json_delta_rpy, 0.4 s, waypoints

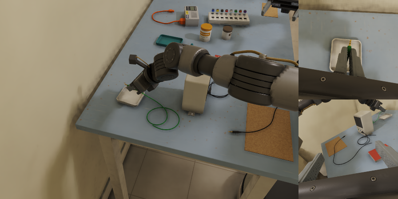R 386 -304 1025, 26 95 -19, 95 -28 -13, 110. L 833 163 886, 67 -10 -74, -16 -99 -1, 7. Base. Camera 497 786 1559, 27 -63 -73, -93 -38 -2

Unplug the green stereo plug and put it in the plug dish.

{"right": {"position": {"x": -0.2, "y": 0.1, "z": 0.1}}, "left": {"position": {"x": 2.2, "y": -0.6, "z": -5.8}, "rotation": {"roll": 0.0, "pitch": 0.5, "yaw": 0.0}, "grip": 0.00}, "base": {"forward": 0.1, "left": 0.0, "turn_left": 0.0}}
